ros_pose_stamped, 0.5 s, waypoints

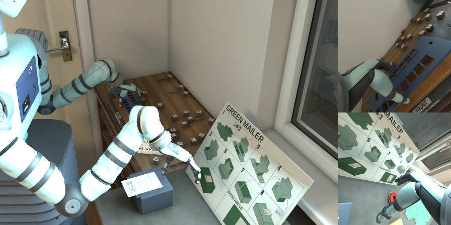R 540 -172 176, 2 -10 -100, 95 -31 5, 81, tips 13 -10 103, 18 89 104, 3 90 105. L 356 370 90, -2 6 -100, -93 -37 0, 70, tips 13 2 105, 20 -81 106, 5 -81 105. Base. Camera 492 -996 933, 2 84 -55, 100 -2 0
right_pose: {position: {x: 0.5396, y: -0.1723, z: 0.1764}, orientation: {x: 0.810, y: 0.584, z: -0.021, w: 0.044}}
right_gripper: {position: 0.0806}
right_thumb: {thumb_x: 0.0127, thumb_y: -0.0104, thumb_z: 0.1033}
right_index: {index_x: 0.0178, index_y: 0.0891, index_z: 0.1043}
right_middle: {middle_x: 0.0034, middle_y: 0.0897, middle_z: 0.1053}
left_pose: {position: {x: 0.3558, y: 0.3699, z: 0.0901}, orientation: {x: -0.826, y: 0.563, z: 0.027, w: 0.018}}
left_gripper: {position: 0.0702}
left_thumb: {thumb_x: 0.0134, thumb_y: 0.0018, thumb_z: 0.1049}
left_index: {index_x: 0.0200, index_y: -0.0809, index_z: 0.1055}
left_middle: {middle_x: 0.0049, middle_y: -0.0810, middle_z: 0.1054}
base: {forward: 0.0000, left: 0.0000, turn_left: 0.000}

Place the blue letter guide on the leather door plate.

right_pose: {position: {x: 0.5395, y: -0.1724, z: 0.1764}, orientation: {x: 0.810, y: 0.584, z: -0.020, w: 0.044}}
right_thumb: {thumb_x: 0.0126, thumb_y: -0.0103, thumb_z: 0.1033}
right_index: {index_x: 0.0178, index_y: 0.0890, index_z: 0.1043}
right_middle: {middle_x: 0.0034, middle_y: 0.0896, middle_z: 0.1053}
left_pose: {position: {x: 0.3544, y: 0.3696, z: 0.0728}, orientation: {x: -0.826, y: 0.562, z: 0.030, w: 0.025}}
left_gripper: {position: 0.0554}
left_thumb: {thumb_x: 0.0124, thumb_y: -0.0262, thumb_z: 0.1049}
left_index: {index_x: 0.0192, index_y: -0.0662, index_z: 0.1066}
left_middle: {middle_x: 0.0052, middle_y: -0.0676, middle_z: 0.1053}
base: {forward: 0.0000, left: -0.0001, turn_left: 0.000}
